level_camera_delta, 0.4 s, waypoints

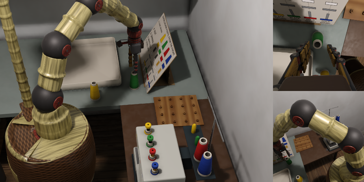R -10 1367 1645, -1 100 -1, 25 0 -97, 50. Base. Camera 1521, 0 69 73, 100 0 0

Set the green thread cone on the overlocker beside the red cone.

R502534503500500500500 B500500500
